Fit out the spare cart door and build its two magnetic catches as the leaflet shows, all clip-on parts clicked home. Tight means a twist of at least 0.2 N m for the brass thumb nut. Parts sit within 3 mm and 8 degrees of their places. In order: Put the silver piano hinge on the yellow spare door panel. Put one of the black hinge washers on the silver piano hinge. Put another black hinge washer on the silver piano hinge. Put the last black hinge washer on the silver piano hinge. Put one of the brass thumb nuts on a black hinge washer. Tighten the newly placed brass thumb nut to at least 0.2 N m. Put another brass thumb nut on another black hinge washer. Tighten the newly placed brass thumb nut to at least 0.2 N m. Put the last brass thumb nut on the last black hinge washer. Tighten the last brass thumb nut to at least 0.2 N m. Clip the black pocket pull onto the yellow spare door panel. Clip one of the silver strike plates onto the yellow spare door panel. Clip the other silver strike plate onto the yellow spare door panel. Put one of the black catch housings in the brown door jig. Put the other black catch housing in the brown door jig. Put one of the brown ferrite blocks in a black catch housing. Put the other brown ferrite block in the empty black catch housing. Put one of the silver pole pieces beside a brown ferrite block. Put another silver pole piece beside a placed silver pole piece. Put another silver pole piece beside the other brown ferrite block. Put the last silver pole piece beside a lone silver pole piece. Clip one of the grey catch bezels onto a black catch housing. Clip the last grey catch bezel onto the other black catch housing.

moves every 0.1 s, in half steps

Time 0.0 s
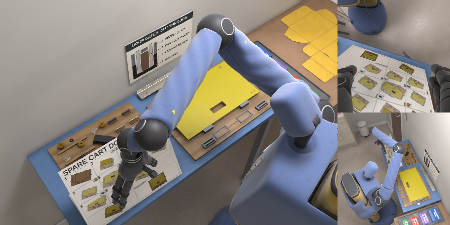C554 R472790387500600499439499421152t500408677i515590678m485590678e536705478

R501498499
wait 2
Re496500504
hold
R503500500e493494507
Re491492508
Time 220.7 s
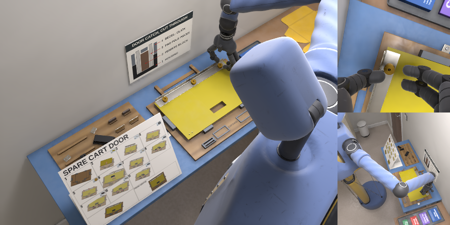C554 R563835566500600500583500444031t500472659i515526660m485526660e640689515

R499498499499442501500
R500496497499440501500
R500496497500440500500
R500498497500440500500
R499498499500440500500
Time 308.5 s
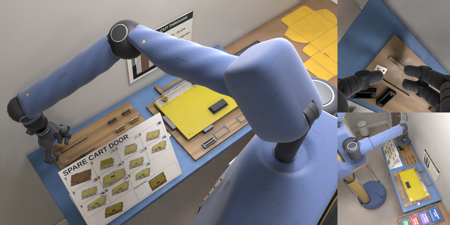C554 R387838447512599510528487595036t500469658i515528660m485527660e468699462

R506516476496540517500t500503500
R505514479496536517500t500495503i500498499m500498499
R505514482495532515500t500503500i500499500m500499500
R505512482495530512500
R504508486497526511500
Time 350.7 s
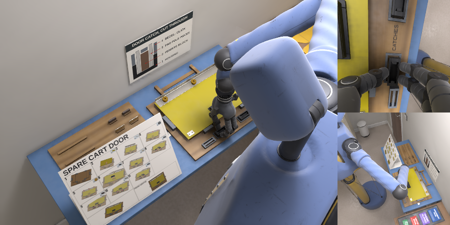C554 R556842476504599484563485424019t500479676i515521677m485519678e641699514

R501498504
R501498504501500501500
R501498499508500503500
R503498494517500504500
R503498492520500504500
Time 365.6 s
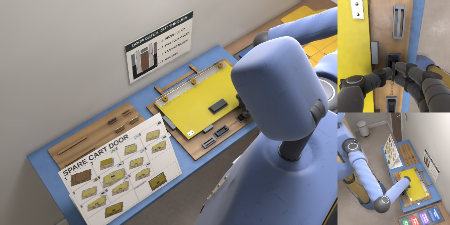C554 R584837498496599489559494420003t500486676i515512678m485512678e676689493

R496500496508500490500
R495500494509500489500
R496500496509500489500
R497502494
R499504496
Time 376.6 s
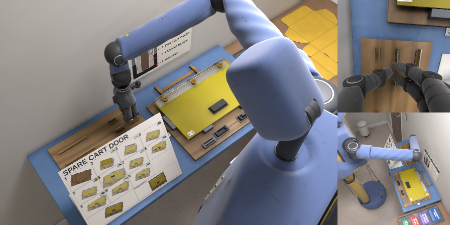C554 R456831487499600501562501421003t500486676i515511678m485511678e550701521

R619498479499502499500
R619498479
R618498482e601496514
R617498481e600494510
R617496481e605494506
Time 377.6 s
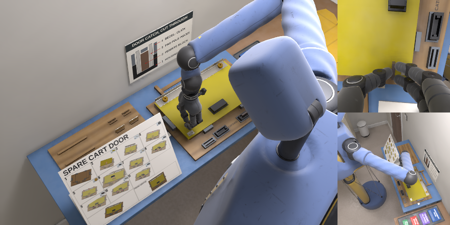C554 R522831478500600500561501421003t500486676i515511678m485511678e609700523

R617498481500502500500e622490471
R610496482e619482468
R600496483
R577502484
R546514491
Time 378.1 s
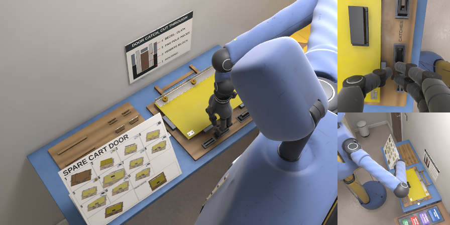C554 R549831475499600501560501420003t500486676i515511678m485511678e639697515

R520514495
hold
R500498497
hold
hold
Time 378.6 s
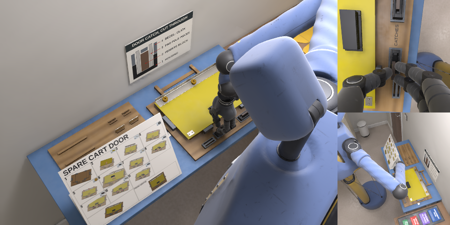C554 R553834474500600500560501420003t500486676i515511678m485511678e641697514

hold
R508502500497500506500
R514506504494500511500
R520506504494502514500
R517504504495502512500
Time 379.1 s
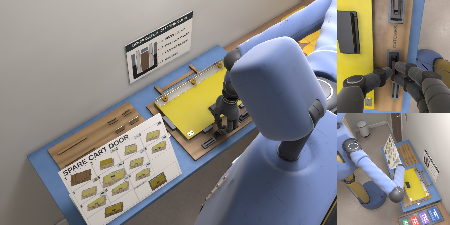C554 R556835475493600497560501420003t500486676i515511678m485511678e651695510

R508506503
R503508500500500503500
hold
R501500499500500503500
hold
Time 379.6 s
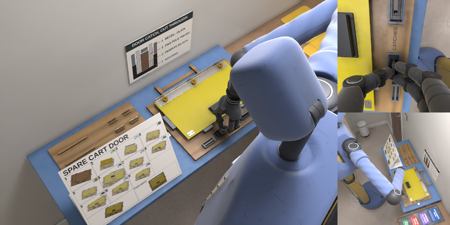C554 R557837476490599496560503420003t500486676i515511678m485511678e655695507

R504498499501500499500
R500498497504500496500
R496500496506500492500
R495500494509500489500
R496500496509500489500
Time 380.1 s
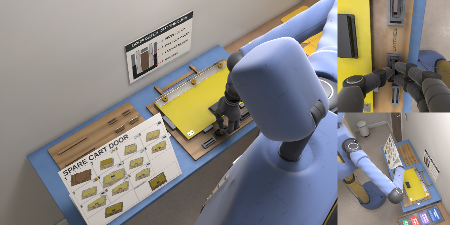C554 R557838476494600500560503420003t500486676i515511678m485511678e649697510

R497502497506500492500
R499504496
hold
hold
hold
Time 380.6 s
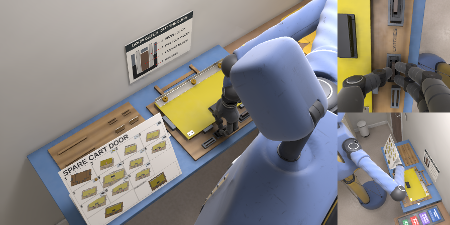C554 R557839476498600502560503420003t500486676i515511678m485511678e645698512

Rt500504499i500497499m500497499
Rt500501500i500499500m500499500
Rt500499500i500502500m500502500
Rt500497500i500503500m500503500
Ri500503500m500503500
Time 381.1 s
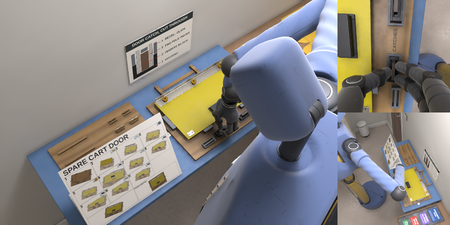C554 R557839476498600502560503420007t500484677i515513678m485513678e644698513

hold
Ri500502500m500502500
Rm500502500
hold
hold
R500488497
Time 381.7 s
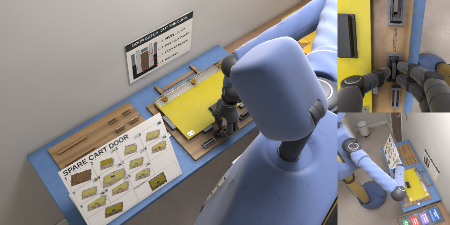C554 R557839476498600502560503420012t500482677i515516678m485516678e644698513

R500474497499500499500
R485468498497500497500
R456470499497500497500
R424480499497498497500e419504532
R395492500e383508540
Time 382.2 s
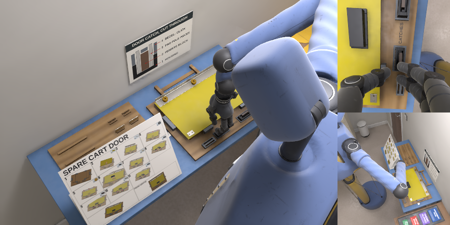C554 R547832476499600500560500420012t500482677i515516678m485517678e635698517

R382500501
R381500499
R383500498500498500500
R384500497e380508516
R383500498501498501500
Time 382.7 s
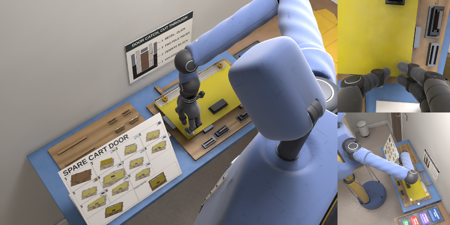C554 R514833476500600499561499421012t500482677i515516678m485517678e599701525

R380500501
R381500499
R381500499500498500500e393506494
R388500498e400504490
R398500497501498501500e414506488
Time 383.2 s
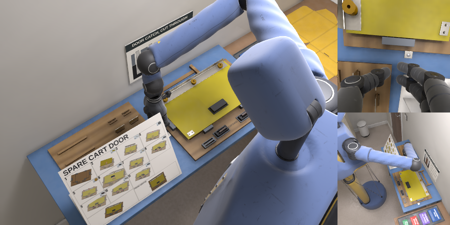C554 R481834477501600499562499422012t500482677i515516678m485517678e567703524

R419500497e433506488
R445498499
R469496498
R489496497
hold
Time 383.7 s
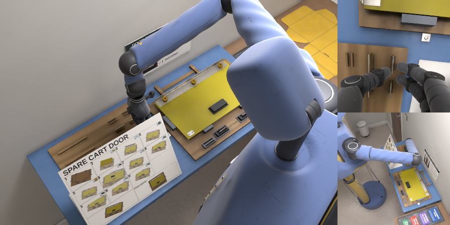C554 R467834477500600500563499422012t500482677i515516678m485517678e555704521

R501498499
hold
hold
R501508499
R501518499501502499500
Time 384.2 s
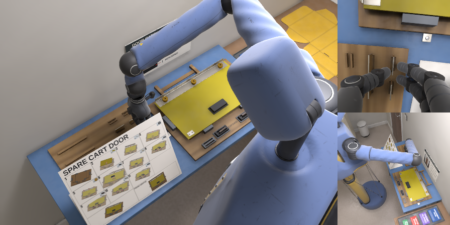C554 R468835477500600500563500422012t500482677i515516678m485517678e555704521

R503520500
R503518500501502501500
R501514499
R500510497
R500504497
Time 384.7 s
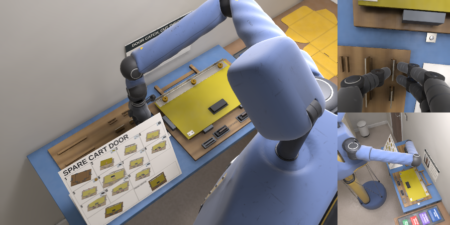C554 R468840477500600500562500421012t500482677i515516678m485517678e555708521

hold
hold
Rt500506500i500494500m500494500
hold
Rt500506500i500494500m500494500
Rt500506500i500494500m500494500
